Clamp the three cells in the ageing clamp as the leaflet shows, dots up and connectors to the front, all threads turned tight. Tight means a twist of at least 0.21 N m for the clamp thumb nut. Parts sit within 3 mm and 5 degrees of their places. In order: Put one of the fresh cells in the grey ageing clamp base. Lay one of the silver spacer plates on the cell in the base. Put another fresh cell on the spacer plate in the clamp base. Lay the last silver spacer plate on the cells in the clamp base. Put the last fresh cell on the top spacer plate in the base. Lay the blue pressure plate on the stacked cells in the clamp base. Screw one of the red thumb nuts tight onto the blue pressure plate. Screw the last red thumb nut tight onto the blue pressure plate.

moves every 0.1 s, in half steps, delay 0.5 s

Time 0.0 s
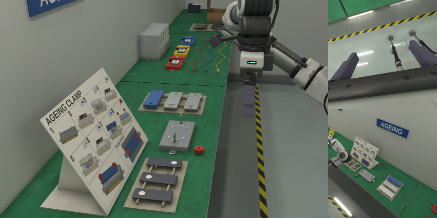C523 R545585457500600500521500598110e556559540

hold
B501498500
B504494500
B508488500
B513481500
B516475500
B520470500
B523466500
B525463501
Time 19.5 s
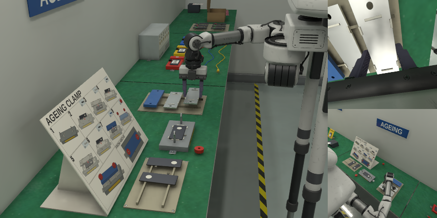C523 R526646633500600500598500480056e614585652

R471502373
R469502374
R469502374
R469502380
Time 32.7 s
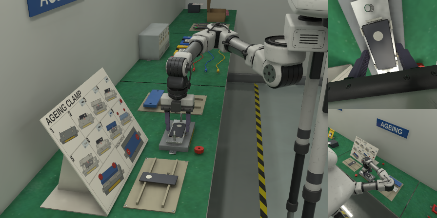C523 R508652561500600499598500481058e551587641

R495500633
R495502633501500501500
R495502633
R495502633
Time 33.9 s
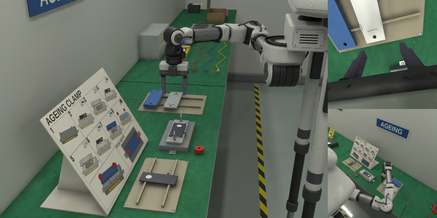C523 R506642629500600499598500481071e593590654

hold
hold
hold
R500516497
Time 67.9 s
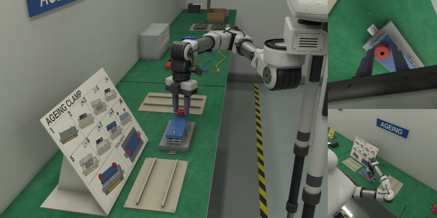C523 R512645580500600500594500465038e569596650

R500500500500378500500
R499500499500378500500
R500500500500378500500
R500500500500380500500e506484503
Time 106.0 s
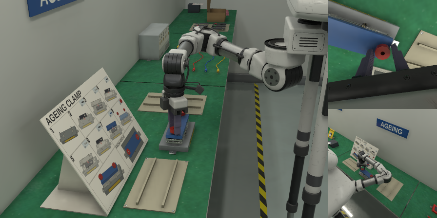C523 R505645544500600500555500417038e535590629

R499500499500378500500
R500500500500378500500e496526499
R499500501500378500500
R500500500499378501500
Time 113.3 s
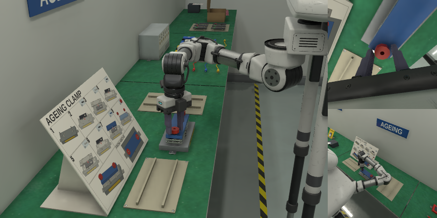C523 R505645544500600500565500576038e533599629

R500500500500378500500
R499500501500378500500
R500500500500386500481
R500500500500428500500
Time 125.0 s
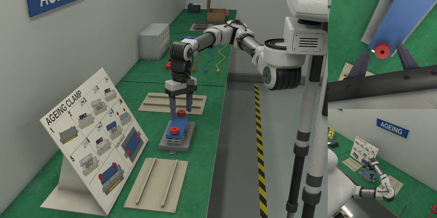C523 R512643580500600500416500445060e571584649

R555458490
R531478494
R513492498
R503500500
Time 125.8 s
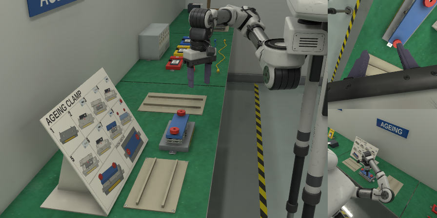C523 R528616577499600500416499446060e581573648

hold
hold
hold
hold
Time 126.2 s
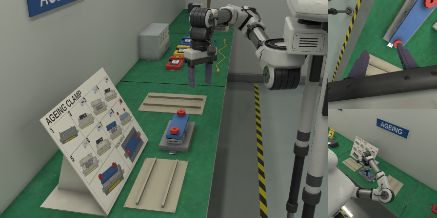C523 R528616577500600500416500446060e581573648

hold
hold
hold
hold
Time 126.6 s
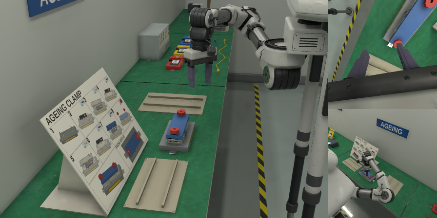C523 R528616577500600500416500446060e581573648

done
